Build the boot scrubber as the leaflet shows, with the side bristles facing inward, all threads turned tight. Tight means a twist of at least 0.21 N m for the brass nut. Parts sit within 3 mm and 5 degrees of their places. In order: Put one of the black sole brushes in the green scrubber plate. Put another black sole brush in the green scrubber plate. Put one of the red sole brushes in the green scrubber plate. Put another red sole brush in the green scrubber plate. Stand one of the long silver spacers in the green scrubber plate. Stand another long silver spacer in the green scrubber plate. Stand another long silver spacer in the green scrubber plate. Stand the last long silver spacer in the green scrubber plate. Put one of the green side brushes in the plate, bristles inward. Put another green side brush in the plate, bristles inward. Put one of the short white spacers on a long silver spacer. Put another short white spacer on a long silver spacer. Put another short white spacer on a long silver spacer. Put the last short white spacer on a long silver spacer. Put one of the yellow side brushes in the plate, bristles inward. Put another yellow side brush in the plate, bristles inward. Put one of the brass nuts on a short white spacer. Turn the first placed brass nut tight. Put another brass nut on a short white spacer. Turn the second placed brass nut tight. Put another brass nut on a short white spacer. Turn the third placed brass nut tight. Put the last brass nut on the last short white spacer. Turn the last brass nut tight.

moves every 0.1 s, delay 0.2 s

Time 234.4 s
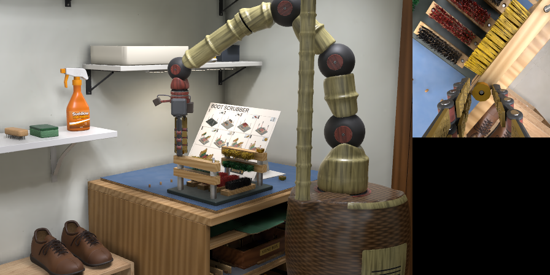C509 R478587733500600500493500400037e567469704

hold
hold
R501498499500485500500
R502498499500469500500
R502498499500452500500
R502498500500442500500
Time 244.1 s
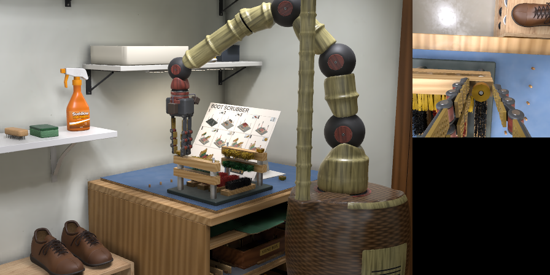C509 R478587732500600499411500546037e567470704

R502499499500440500500
R502498499500440500500
R501498499500441500500
R501498500500443500482
R501498499500455500500
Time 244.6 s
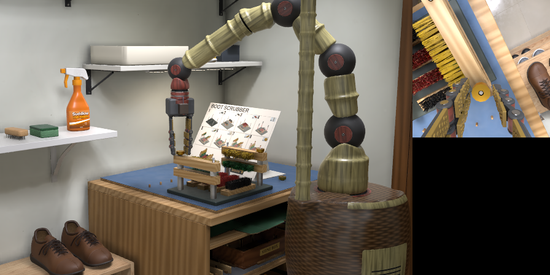C509 R478587733500600500415500447037e567470704

R502498499500470500500
R502498499500486500500
R502498500500495500500
R501498500
hold
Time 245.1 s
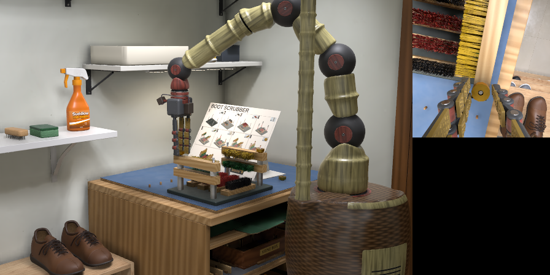C509 R478587732501600500449500414028e567470704

hold
hold
hold
R501498500501514501500
R501498500501529501500
R501498500500545501500
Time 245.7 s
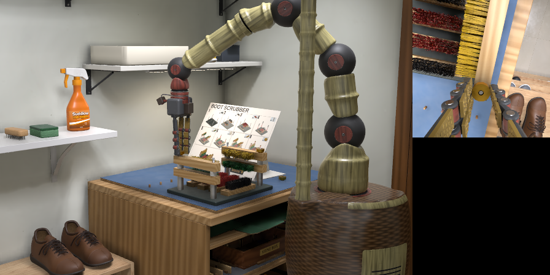C509 R478587732500600500444500417028e567470704

R501498500500554501500
R501498500500559501500
R501498500500560501500
R501498500500560501500
R501498500500560501500
